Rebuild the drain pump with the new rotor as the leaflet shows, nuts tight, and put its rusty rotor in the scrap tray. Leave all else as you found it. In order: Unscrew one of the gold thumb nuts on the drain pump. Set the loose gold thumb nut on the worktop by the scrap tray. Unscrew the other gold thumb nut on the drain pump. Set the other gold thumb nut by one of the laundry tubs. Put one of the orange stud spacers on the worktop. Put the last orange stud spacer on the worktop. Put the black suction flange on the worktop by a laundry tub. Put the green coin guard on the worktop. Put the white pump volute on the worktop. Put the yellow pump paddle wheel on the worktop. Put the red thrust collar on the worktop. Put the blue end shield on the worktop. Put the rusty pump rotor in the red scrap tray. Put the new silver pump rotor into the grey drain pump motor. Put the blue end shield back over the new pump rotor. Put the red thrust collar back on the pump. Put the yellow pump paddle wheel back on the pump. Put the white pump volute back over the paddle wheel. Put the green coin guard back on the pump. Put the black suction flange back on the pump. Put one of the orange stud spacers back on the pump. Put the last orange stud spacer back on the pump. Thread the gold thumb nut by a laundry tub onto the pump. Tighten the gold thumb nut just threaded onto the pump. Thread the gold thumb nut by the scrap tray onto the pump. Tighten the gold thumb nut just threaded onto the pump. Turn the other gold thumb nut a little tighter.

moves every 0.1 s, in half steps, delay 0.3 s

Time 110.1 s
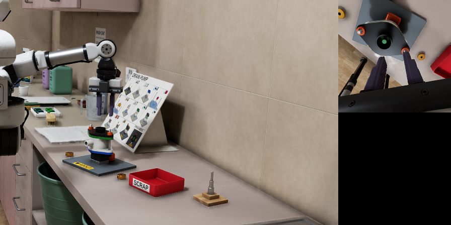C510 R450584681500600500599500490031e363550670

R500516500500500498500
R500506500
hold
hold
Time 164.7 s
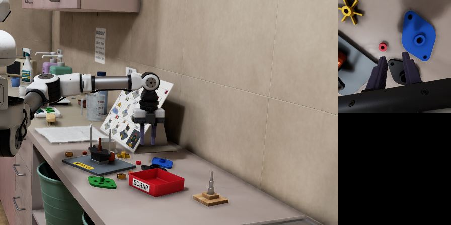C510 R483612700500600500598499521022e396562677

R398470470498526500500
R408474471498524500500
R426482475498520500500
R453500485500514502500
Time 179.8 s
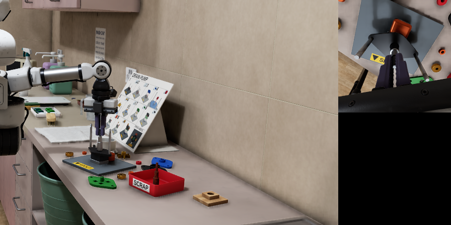C510 R444604687500600500599500485006e357562672

R498524500
R498520500
R500516500
hold
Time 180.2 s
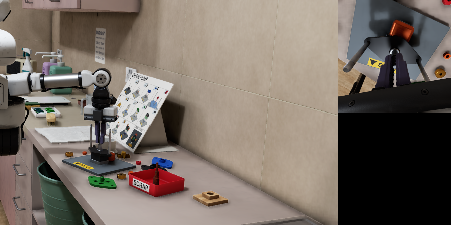C510 R444611687500600500599500485006e356565673

hold
R500510500500500500515
R500504500
R500502500
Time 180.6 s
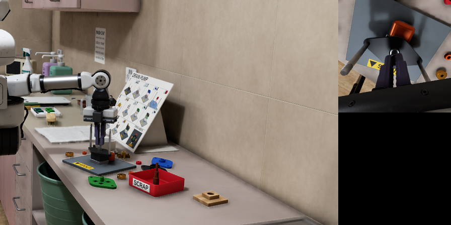C510 R444612687500600500599500485006e356565673

hold
hold
hold
hold
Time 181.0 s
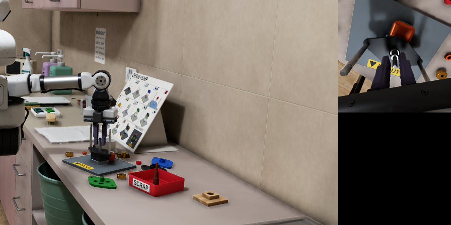C510 R444612687500600500599500485021e356565673

hold
R500482500
R500460500
R502444501
R507440502500498500500
R527462508500492500500
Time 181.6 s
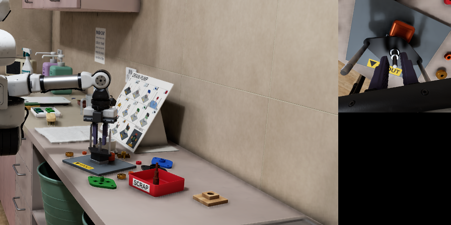C510 R444611687500600500599500485021e356564672

R549492515500486500517
R574516523500480500500
R592526529500476500500
R598530531500474500500
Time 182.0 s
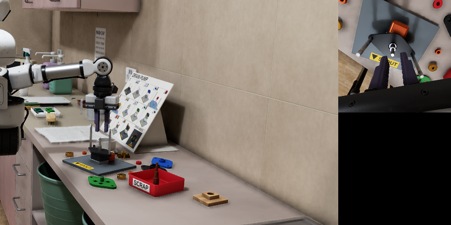C510 R446600688500600500599500488021e359559672

R601532532500474500500e601516516
R601532532502474500500e601518510
R603532532502474500500e604520503
R602532530501472498500
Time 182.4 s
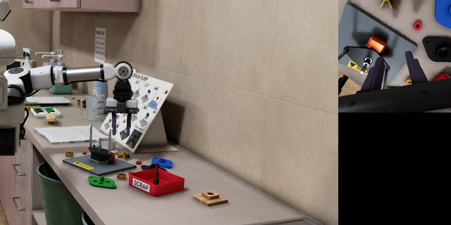C510 R464604693500600500600500504038e377559676

R598536531501474498500
R581550527502478500500
R561560520502484500500
R534554512500490498500
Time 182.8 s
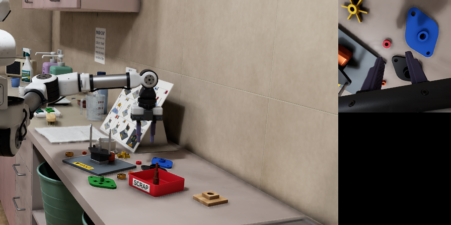C510 R486611700500600500597500524038e400563677

R512540505
R500522502502500500500
R500508500
hold
